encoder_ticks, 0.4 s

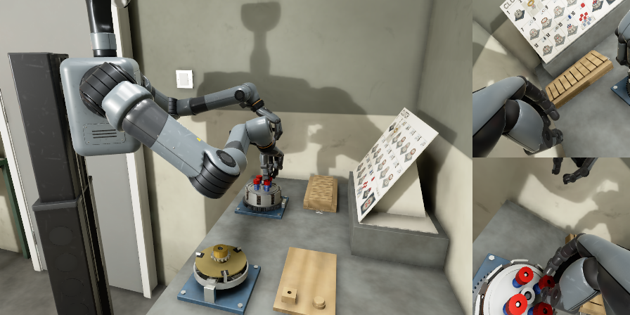R joints 43 30 -59 102 35 -63 30, 553 51 120, -1 -1 -100, 73 68 -1, 14, tips 16 33 123, 25 64 124, 6 62 123, -13 41 60. L joints 29 54 -23 104 60 -68 4, 625 254 205, 0 1 -100, -86 51 0, 13, tips 17 -32 124, 25 -62 124, 6 -61 124, -13 -40 66. Torso joints 716. Base. Camera 194 -963 524, 22 93 -30, 97 -23 -1
2542,2393,1373,3212,2450,1336,2392,14,16,33,123,25,64,124,6,62,123,-13,41,60,2380,2664,1783,3231,2729,1276,2094,13,17,-32,124,25,-62,124,6,-61,124,-13,-40,66,716,0,0,2048

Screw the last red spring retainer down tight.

2505,2190,1369,3107,2097,983,2964,0,16,35,122,25,63,124,6,62,123,-13,41,59,2380,2663,1782,3230,2728,1277,2094,13,17,-32,124,25,-62,124,6,-61,124,-13,-40,66,717,0,0,2048
